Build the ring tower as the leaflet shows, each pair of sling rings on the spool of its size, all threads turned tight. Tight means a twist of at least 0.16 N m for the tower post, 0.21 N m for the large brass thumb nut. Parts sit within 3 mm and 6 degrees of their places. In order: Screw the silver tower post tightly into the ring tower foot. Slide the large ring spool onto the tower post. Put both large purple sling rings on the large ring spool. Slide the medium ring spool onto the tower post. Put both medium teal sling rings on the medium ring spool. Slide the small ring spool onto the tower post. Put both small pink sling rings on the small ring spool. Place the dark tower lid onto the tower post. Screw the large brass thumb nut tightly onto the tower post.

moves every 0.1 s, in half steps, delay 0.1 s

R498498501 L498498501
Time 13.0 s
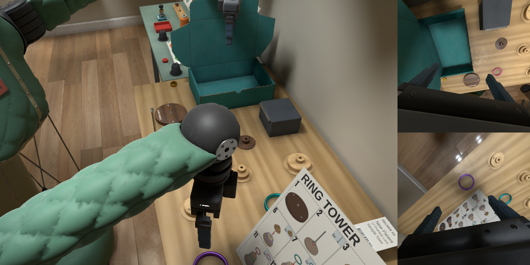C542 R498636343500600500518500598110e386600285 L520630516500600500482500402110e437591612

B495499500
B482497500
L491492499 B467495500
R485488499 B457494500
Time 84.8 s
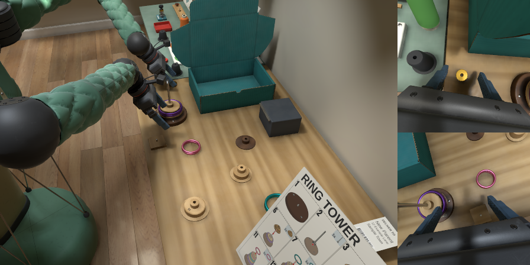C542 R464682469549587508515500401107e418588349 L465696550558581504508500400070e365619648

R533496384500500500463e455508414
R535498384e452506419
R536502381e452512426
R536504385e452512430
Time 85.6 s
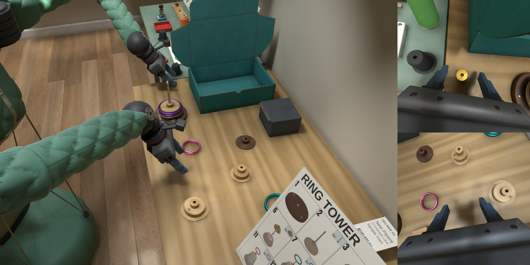C542 R481683419549587508515500401070e394589312 L465696550558581504508500400070e364619649

R531496398e463512462
R526510417e475518473
R515530441e491524486
R509538465e503526497
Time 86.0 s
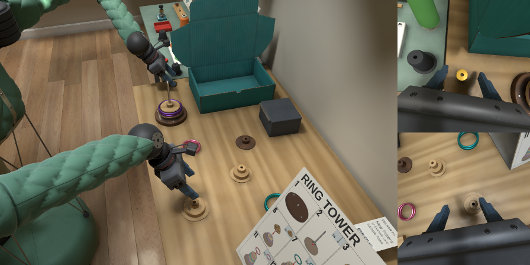C542 R488684397549587508515500401070e384591302 L465696550558581504508500400070e364619649

R503534484
R501516496
R497504499
hold
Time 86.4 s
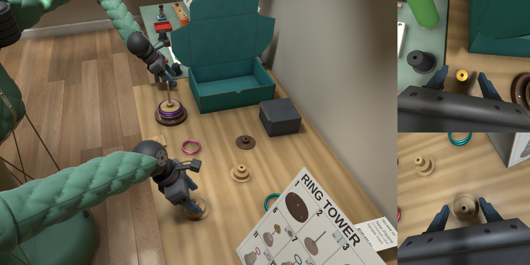C542 R490691392549587508515500401070e384595301 L465696550558581504508500400070e364620649

hold
R498508501500500500467
R498520505
R497522503
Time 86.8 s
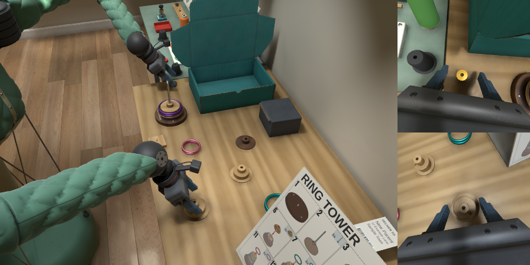C542 R490692393549587507515500401068e384595301 L465696550558581504508500400070e364620649

R498514501
R497506499
hold
hold
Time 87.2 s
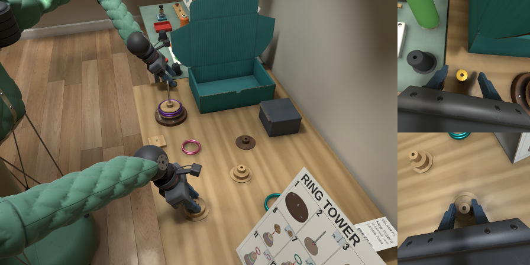C542 R490696393549587507515500401037e385598302 L465696550558581504508500400070e364620649

R497498499500500500463
hold
hold
hold
hold
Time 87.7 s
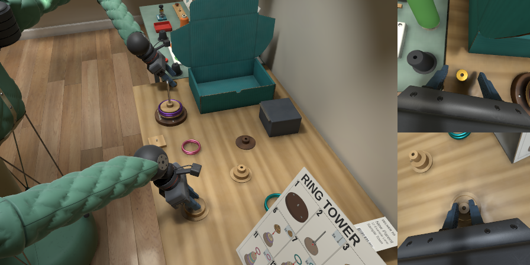C542 R490696393549587507515500401025e385598302 L465696550558581504508500400070e364620649

hold
R498472501e505486507
R496444508e503474508
R491424529e507464514
R485420554e518462526
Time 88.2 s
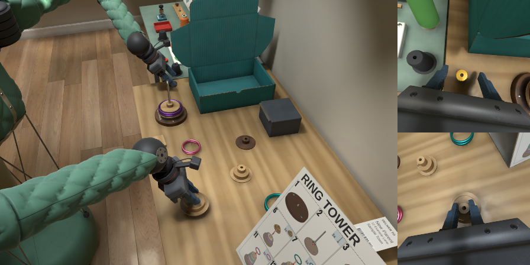C542 R489688395549587507515500401025e385594302 L465696550558581504508500400070e364620649

R479436584e536468542
R474454607e553474560
R473460620e561478570
R471464621e560480572
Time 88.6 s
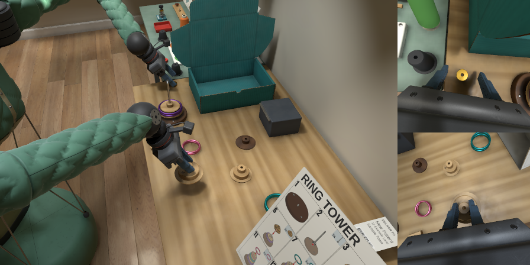C542 R485676415549587507515500401025e390586309 L465696550558581504508500400070e364619649

R473460614e553476572
R473454614e554476581
R471450616e552472586
R471454616e550474588
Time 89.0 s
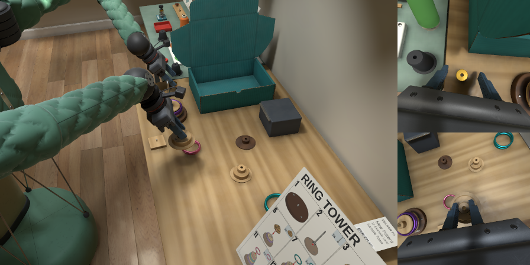C542 R479667440549587507515500401025e401580325 L465696550558581504508500400070e364620649

R472460618e550480593
R473462616e547482596
R472460618e543480604
R472458618e539480603
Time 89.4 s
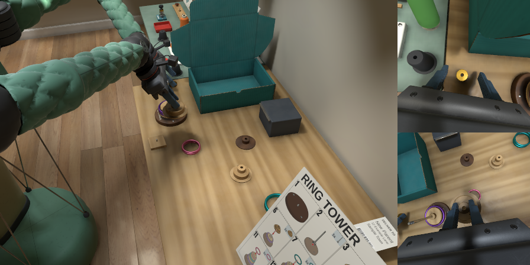C542 R474659466549587507515500401025e411573344 L465696550558581504508500400070e364619649

R472454612e533484599
R472456606e528484596
R476468589e522490586
R481484572e519500572
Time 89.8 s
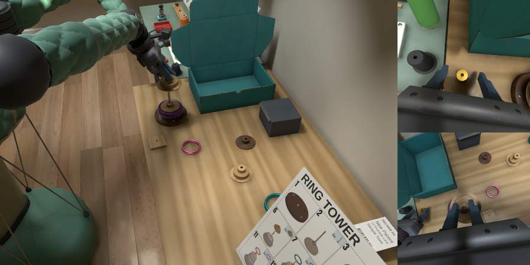C542 R468650490549587507515500401025e417567365 L465696550558581504508500400070e365619648

R488506545
R491520522
R494516508
R496504501
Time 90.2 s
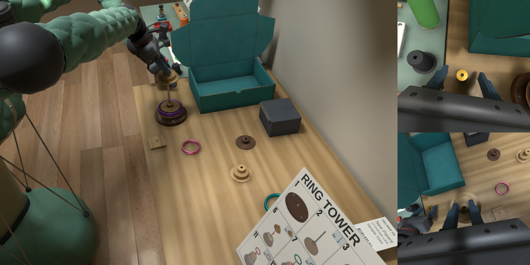C542 R466653499549587507515500401025e419567375 L465696550558581504508500400070e365620648

hold
hold
hold
R499500498
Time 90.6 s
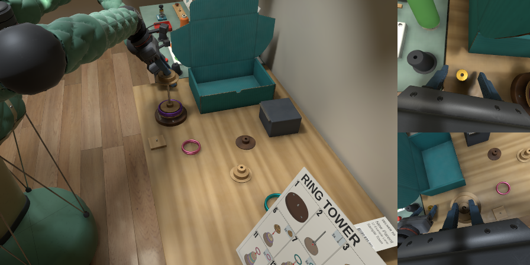C542 R466653499549587507515500401025e420568376 L465696550558581504508500400070e365620648

R499502498
R497504499
R497504499
R497506499
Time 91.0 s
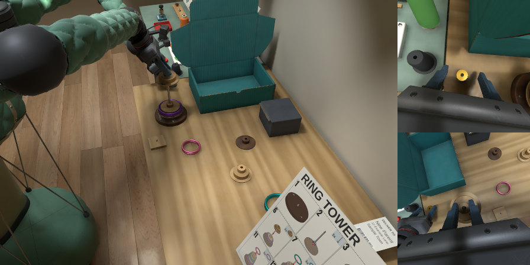C542 R466654499549587507515500401025e420568376 L465696550558581504508500400070e365620648

R497504499
R497504499
R497504497
R497502497
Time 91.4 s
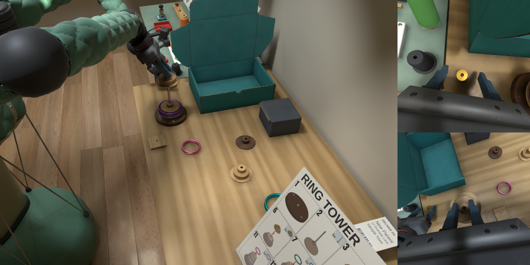C542 R466656499549587507515500401025e421569376 L465696550558581504508500400070e365620648

hold
hold
R497518499
R497540499
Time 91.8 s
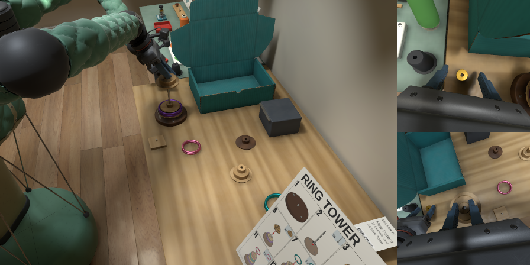C542 R466657499549587507515500401025e421570376 L465696550558581504508500400070e365620648

R497556499e516538515
R499560498e516538515
R497564499e517544519
R499558498e516544515
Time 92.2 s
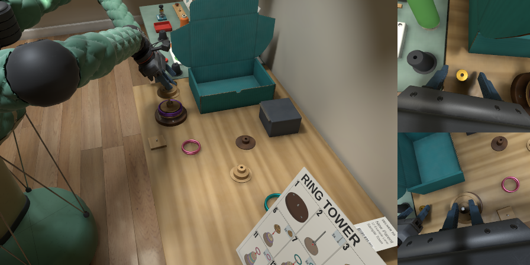C542 R466670499549587507515500401025e423576377 L465696550558581504508500400070e365620648

R499546498e513538512
R499530498500500500524e510528511
R497514497e507518508
Re505512507
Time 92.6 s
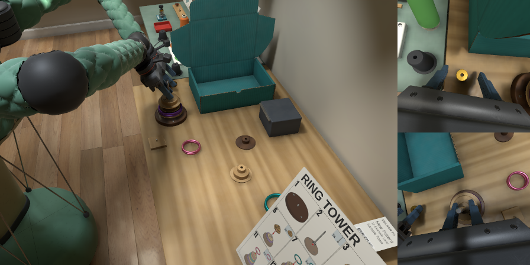C542 R466679499549587507515500401033e425582379 L465696550558581504508500400070e365620648

hold
hold
hold
hold
R489474498
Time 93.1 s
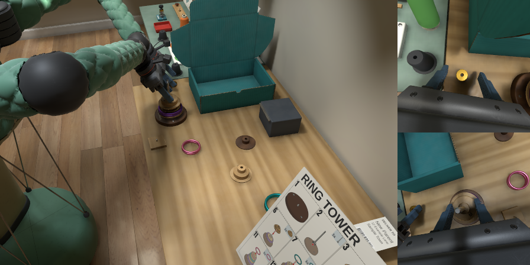C542 R466679499549587507515500401049e425582379 L465696550558581504508500400070e365619648

R478452493
R464444481e487468481
R453448464502502499500e483466470
R468466439502508499500
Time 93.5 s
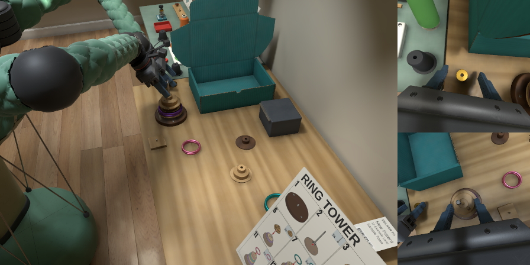C542 R462672497549587507515500401049e423577376 L465696550558581504508500400070e365620648

R490488419500512500500
R519512400498518501500e485512433
R545522388498520501500e484520431
R564524392500522500500e486526437
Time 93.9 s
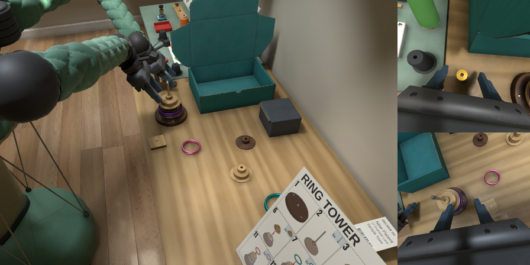C542 R460669481550587503506500400049e419574362 L465696550558581504508500400070e365619648

R575520399500522500500e488524449
R585514406500522500500e491522463
R592510412500522500500e496526470
R593510416500520500500e499528479
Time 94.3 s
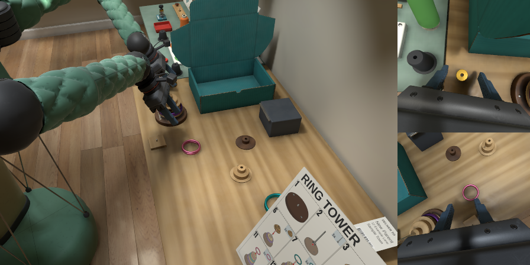C542 R476674459549587496490500400049e415578349 L465696550558581504508500400070e364620649

R597512415500522500540e504532486
R594514418499522498540e506532494
R595516415499522498540e508532497
R591520415499520498540e511540500
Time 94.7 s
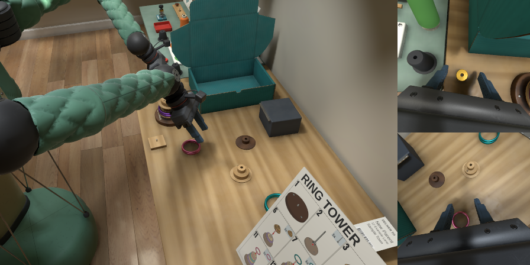C542 R498677441548587488474500403052e414583344 L465696550558581504508500400070e364619649

R590520413499522498529e512540504
R590518413499522498500e514540510
R590514413499522498500e516540515
R589510411500522500500e518540521
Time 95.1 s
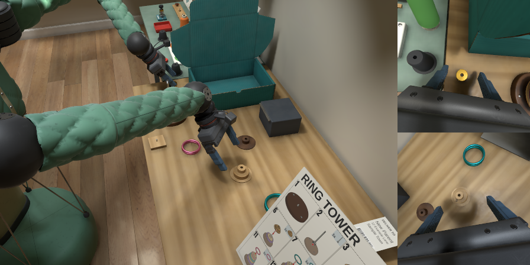C542 R518682422545587480459500409103e415589343 L465696550558581504508500400070e364620649

R588506413499520498500e519542525
R587508416499518498500e521546531
R581512422499518498500e524550538
R563526439499512498500e524556538
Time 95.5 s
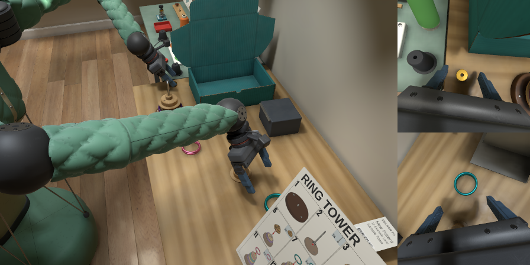C542 R538685403541587473445500416103e418596346 L465696550558581504508500400070e364619649

R546538456e521554535
R524540479
R511532490
R501518497
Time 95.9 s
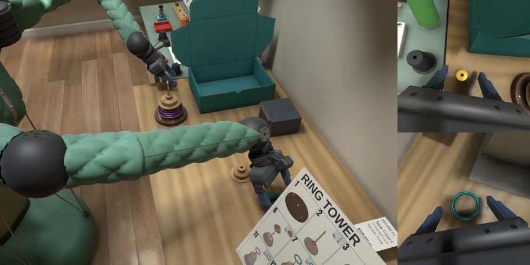C542 R549693393540587471441500419103e421604350 L465696550558581504508500400070e364620649

hold
hold
R497496499
R497500499
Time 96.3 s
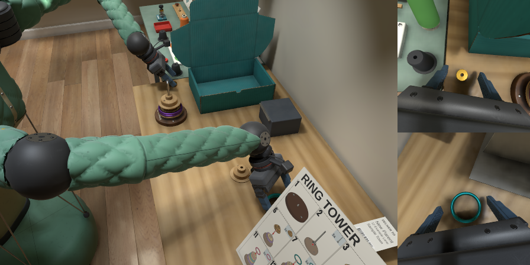C542 R550696393540587470441500419103e421606351 L465696550558581504508500400070e364620649

R497510497
R499520496500500500486
R499522496
R497518499
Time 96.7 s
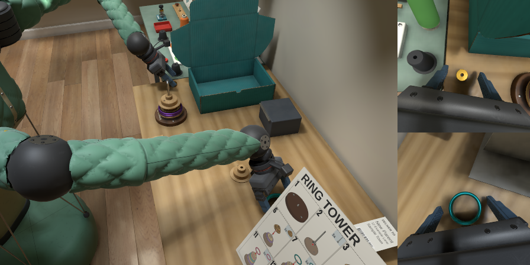C542 R550699393540587470441500419103e422608351 L465696550558581504508500400070e364620649

R496510499
hold
R497496499
R497496499502500499460
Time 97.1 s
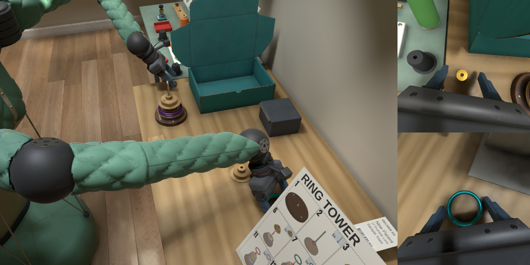C542 R550701393540587470441500419089e422609351 L465696550558581504508500400070e364620649

R497496499502500499460
R497496499500500500490
R497496499500500500490
R497496499500500500490
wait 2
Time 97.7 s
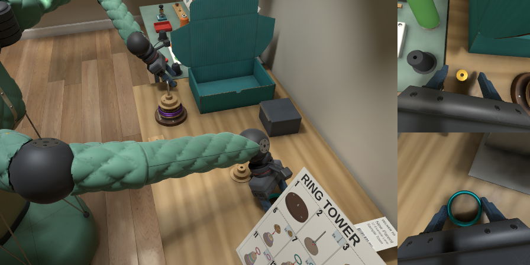C542 R550701393540587471441500419078e422610351 L465696550558581504508500400070e364620649

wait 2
R496472499
R493446505
R480430522500496500500
R463428541500492500500
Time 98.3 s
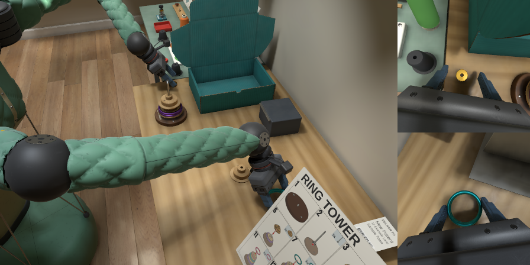C542 R549695394540587471441500419078e421606350 L465696550558581504508500400070e364620649

R446438564500488500500
R434458583501482502500e498466505
R427472594501480502500
R425474594501480502500
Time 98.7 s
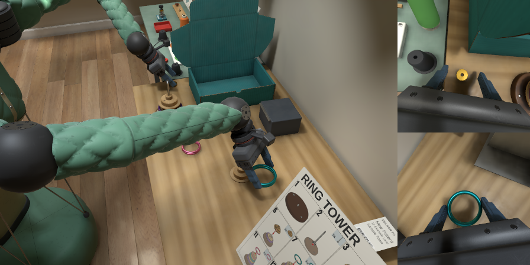C542 R537683409543587475451500413078e418596347 L465696550558581504508500400070e364620649

R423474593500478500500
R425468593500478500500
R427464592501480502500e504476522
R427460592501480502500e506472528
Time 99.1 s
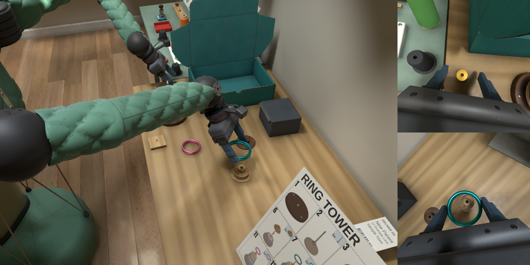C542 R521678429547587482465500406078e417589347 L465696550558581504508500400070e364619649

R423458595500478500500e506474528
R427462592500478500500e506478528
R425468594501478502500e510486535
R427472592501480502500e512488538
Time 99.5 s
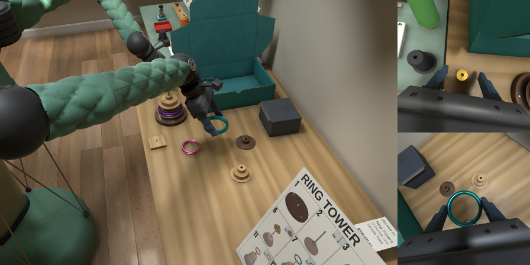C542 R505670450549587490481499402078e417581351 L465696550558581504508500400070e364619649

R427472592500480500500e513488542
R423470595500478500500e512486547
R424466591500480500500e511482549
R424460591502480499500e510484547
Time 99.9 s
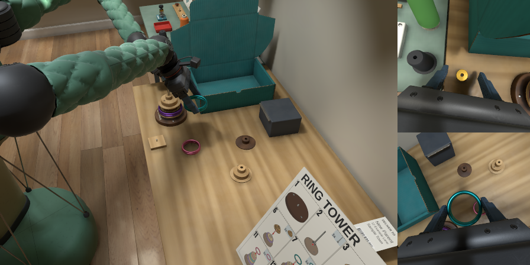C542 R489664470550587497496499400078e418576359 L465696550558581504508500400070e364620649

R426454590503478501500e509482548
R431456586501480502500
R436464578500484500500
R443484567500488500500
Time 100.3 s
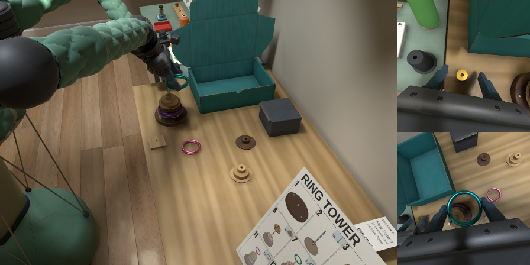C542 R474655490549587505511500401078e419570368 L465696550558581504508500400070e365620648

R462512543
R474532528
R488544513e516528526
R493552505e516532522
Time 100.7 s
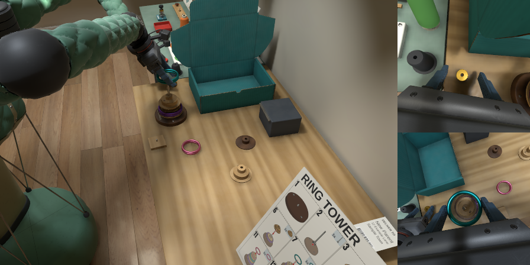C542 R466660499549587507515500401078e421570376 L465696550558581504508500400070e365620648

R496558499e517540513
R496564499e518546515
R497558497e516544515
R497540499e513534512
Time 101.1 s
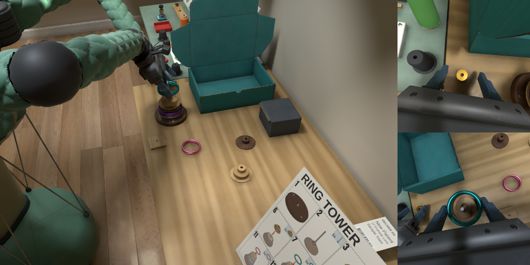C542 R466673499549587507515500401078e424577379 L465696550558581504508500400070e365620648

R497520499
R497504499
hold
hold
R497510497
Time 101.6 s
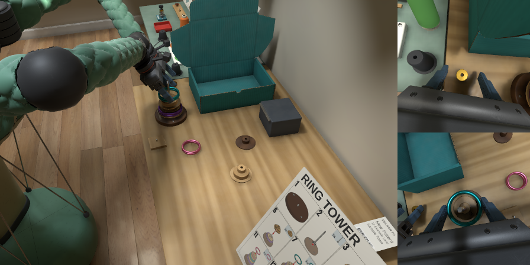C542 R466678500549587507515500401078e425580380 L465696550558581504508500400070e365619648

R499526496502498499500
R499530498
R497524499500500500517
R497512499
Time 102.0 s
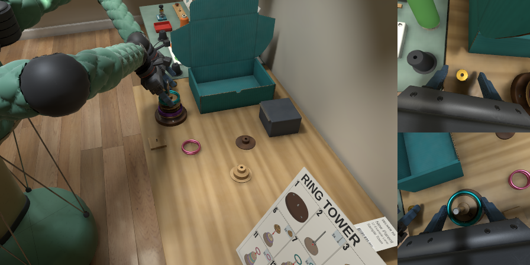C542 R466682499549587508516500401078e426584379 L465696550558581504508500400070e365619648

hold
hold
hold
hold
R488474496e497488503
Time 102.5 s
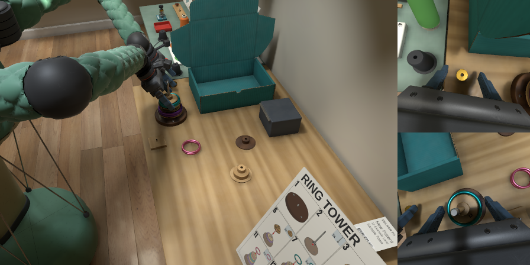C542 R466684499549587507515500401095e426585380 L465696550558581504508500400070e365619648

R476452494e492474496
R463444486e489468487
R455450474
R467462454
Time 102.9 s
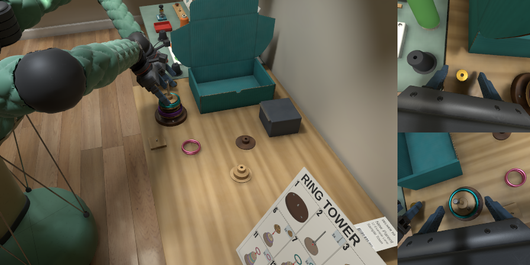C542 R462677498549587507515500401095e424579377 L465696550558581504508500400070e365619648

R487482434
R515502418e484508431
R540516409e483516429
R563518408e483522429
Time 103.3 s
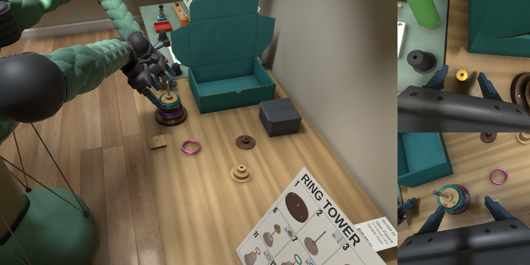C542 R459673485549587508515500401095e420576364 L465696550558581504508500400070e365620648

R577512413e485522440
R588506420e487522452
R590504425500500500476e490524461
R590508425e492526467
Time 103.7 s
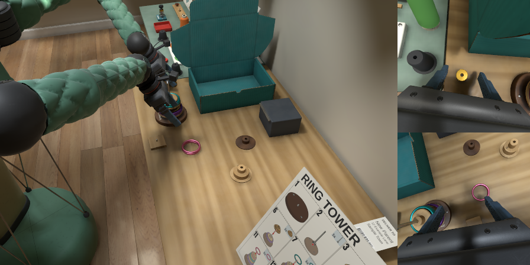C542 R476676466549587508515500401095e416579350 L465696550558581504508500400070e364619649

R591512423e494526472
R591514421501500497500e498534477
R586512420e498534477
R584508421e500534483
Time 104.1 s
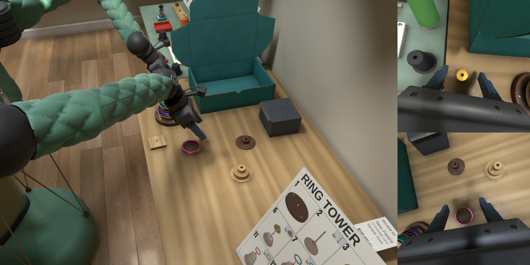C542 R496679450549587508515500401071e413584342 L465696550558581504508500400070e364620649

R586502420e503532490
R584502421e504532492
R575506431e509534501
R559520445
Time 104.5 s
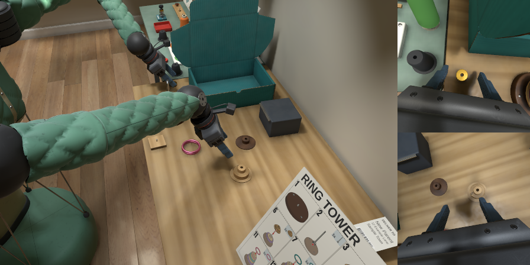C542 R516681433549587508515500401071e412589337 L465696550558581504508500400070e364619649

R542534462
R520538480
R507534489
R499516496
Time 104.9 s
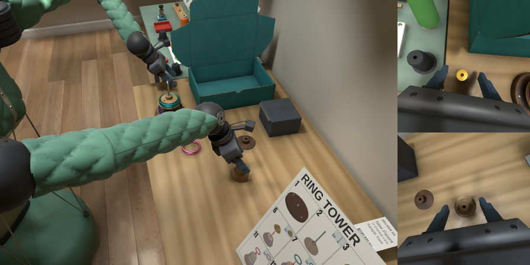C542 R526688424549587508515501401071e413596336 L465696550558581504508500400070e364620649

R497504499
hold
hold
R498506505
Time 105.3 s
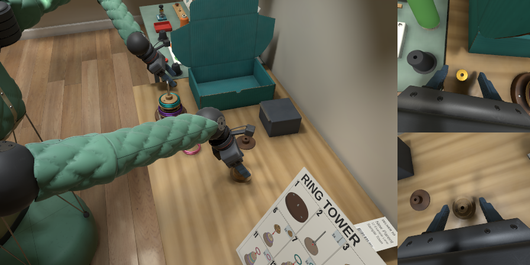C542 R526691424549587508515500401071e413597336 L465696550558581504508500400070e364620649

R497516510498500501467
R498520507
R499518503
R497510499
